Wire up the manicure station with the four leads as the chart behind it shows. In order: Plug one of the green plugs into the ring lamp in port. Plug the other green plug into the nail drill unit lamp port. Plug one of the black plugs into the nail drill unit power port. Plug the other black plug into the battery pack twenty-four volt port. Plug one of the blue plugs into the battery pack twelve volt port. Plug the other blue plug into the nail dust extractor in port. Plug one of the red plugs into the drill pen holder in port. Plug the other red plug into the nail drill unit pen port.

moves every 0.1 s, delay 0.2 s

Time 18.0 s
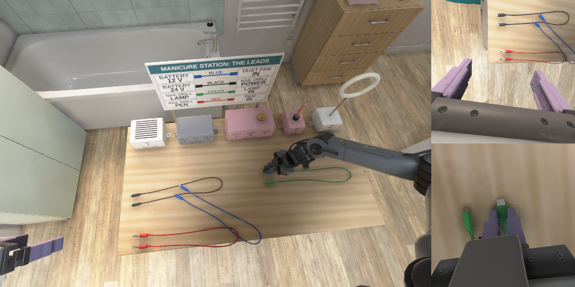C566 R556713315458591497493500600016e625600276 L396629244521595524598480496094e370567155 E481566

R515472523500513500500
R522485532500520500500
R527494534500523501500
R530499531500524501500
R536502526500525500500
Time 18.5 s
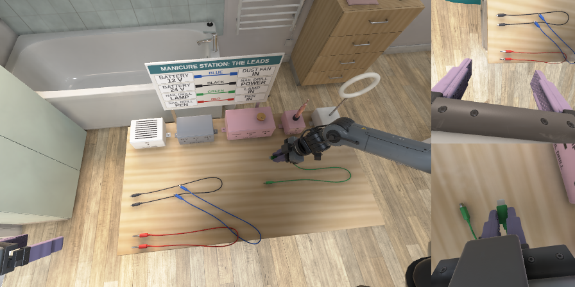C566 R564700327458591507517500599016e631592274 L396629244521595524598480496094e370567155 E481566

R541503522500525499500e508490493
R545504518500525500500
R547503516501525500500
R551505512500525500500
R553505511500524500500
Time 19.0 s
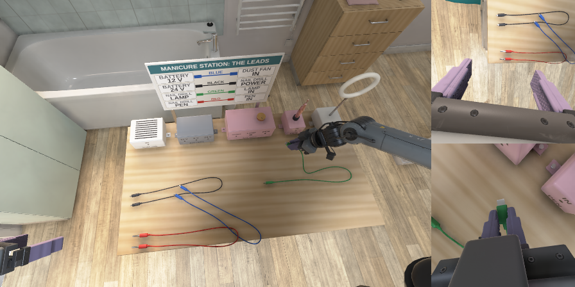C566 R586701339466591525560500580016e635588270 L396629244521595524598480496094e370567155 E481566

R553504510501524500500
R554504509501525499500
R555505508500525499500
R555505509500524500500
R552506509500523500500
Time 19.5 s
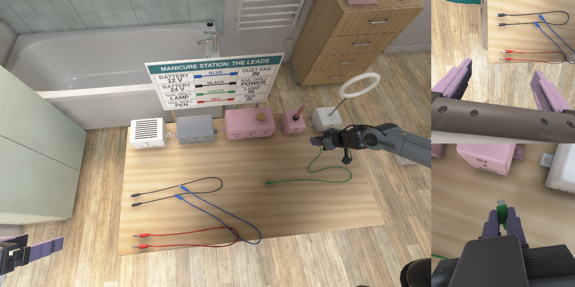C566 R616704345482591538590500544016e638587266 L396629244521595524598480496094e370567155 E481566

R545508511500520500500
R526511515500513500500
R508512518
R499508518500501499500
R498503516
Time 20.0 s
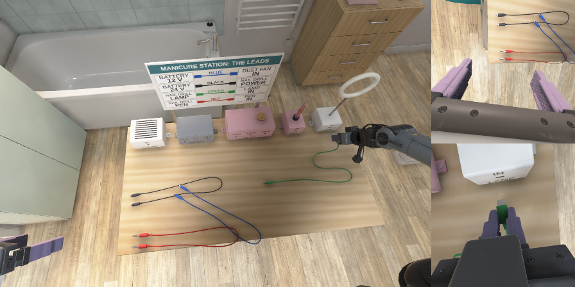C566 R637709353495591542599501511016e634594269 L396629244521595524598480496094e370567155 E481566

R499500510
hold
hold
hold
hold
